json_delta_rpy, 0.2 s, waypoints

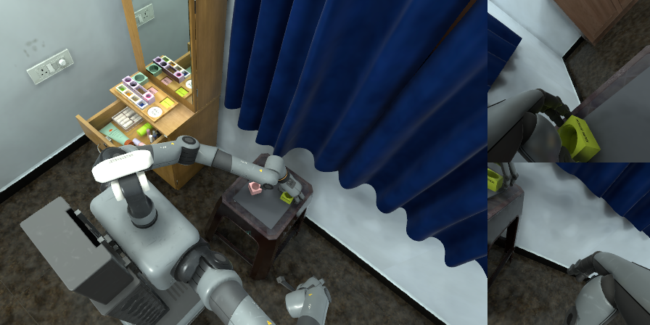R 338 -469 132, 0 0 -100, 97 -25 0, 96, tips 17 -13 122, 29 106 123, 6 107 125, -18 107 121. L 617 -177 97, 21 4 -98, -20 98 0, 67, tips 16 -5 124, 27 -89 125, 6 -89 124, -13 -40 66. Base. Camera -47 -330 1365, 43 28 -86, 68 -72 11

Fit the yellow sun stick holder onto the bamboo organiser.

{"left": {"position": {"x": 0.8, "y": 0.6, "z": -0.4}, "rotation": {"roll": 0.0, "pitch": -0.1, "yaw": 0.1}, "grip": 0.71, "thumb": {"thumb_x": 0.1, "thumb_y": 0.2, "thumb_z": 0.0}, "index": {"index_x": 0.4, "index_y": -0.2, "index_z": 0.0}, "middle": {"middle_x": 0.0, "middle_y": -0.2, "middle_z": 0.0}, "ring": {"ring_x": -0.2, "ring_y": 0.5, "ring_z": -0.8}}, "base": {"forward": 0.2, "left": 0.0, "turn_left": 0.0}}
